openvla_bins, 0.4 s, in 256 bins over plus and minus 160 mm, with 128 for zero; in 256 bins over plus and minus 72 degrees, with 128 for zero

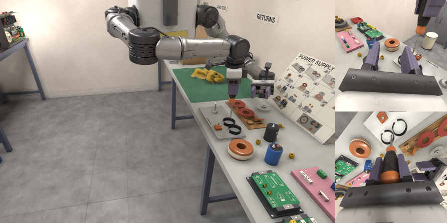R 264 -90 852, 12 82 57, 26 -58 78, 29. L 404 -77 923, -50 46 -74, -85 -8 53, 46. Base. Camera 1429, 0 -85 -52

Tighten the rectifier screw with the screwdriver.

102 130 139 122 118 131 1 128 128 128 128 128 128 126 128 128 128
